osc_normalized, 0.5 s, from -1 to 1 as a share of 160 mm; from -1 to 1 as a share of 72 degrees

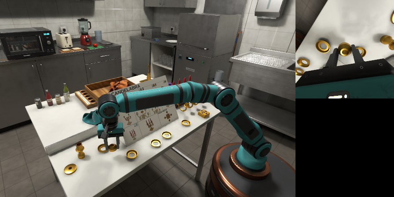R 647 757 68, 0 0 -100, 71 70 0, 41. Base. Camera 158 1172 663, 50 -72 -47, -81 -58 2

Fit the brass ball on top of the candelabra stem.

[0.012, -0.032, 0.375, -0.001, 0.001, -0.018, 0.98, 0.000, 0.000, 0.000]
